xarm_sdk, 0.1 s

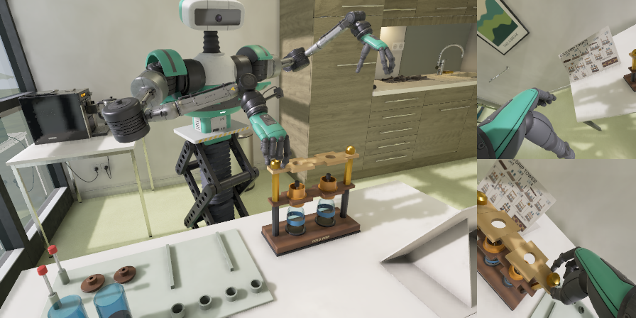R 474 -112 1017, 0 0 -100, 100 -9 0, 15, tips 6 26 125, 25 68 126, 7 44 70, -10 40 62, -22 40 56. L 410 489 1205, 0 0 -100, -100 1 0, 96, tips 15 12 123, 21 -106 124, 4 -106 125, -13 -107 122, -28 -104 102. Base. Camera 952 -597 1309, -74 55 -38, 62 79 -5
right.set_servo_cartesian([473.5, -112.3, 1017.2, -179.9, 0.0, 84.7])
right.set_gripper_position(129)
right.move_thumb(5.9, 26.1, 124.8)
right.move_index(24.7, 67.8, 125.7)
right.move_middle(6.5, 43.6, 70.1)
right.move_ring(-9.7, 40.2, 62.2)
right.move_little(-22.0, 40.1, 55.9)
left.set_servo_cartesian([410.3, 489.3, 1205.2, 179.7, 0.0, -90.5])
left.set_gripper_position(850)
left.move_thumb(15.1, 12.0, 123.1)
left.move_index(21.1, -105.7, 124.2)
left.move_middle(4.0, -106.2, 125.3)
left.move_ring(-12.5, -106.9, 121.6)
left.move_little(-28.1, -104.4, 102.2)
base.move(0.0, 0.0, 0.0)

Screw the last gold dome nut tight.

right.set_servo_cartesian([473.5, -112.5, 1017.3, -179.8, 0.0, 84.7])
right.set_gripper_position(19)
right.move_thumb(0.5, 36.2, 124.4)
right.move_index(30.5, 58.7, 124.7)
right.move_middle(6.5, 43.5, 69.7)
right.move_ring(-9.8, 40.2, 61.7)
right.move_little(-21.8, 40.1, 55.5)
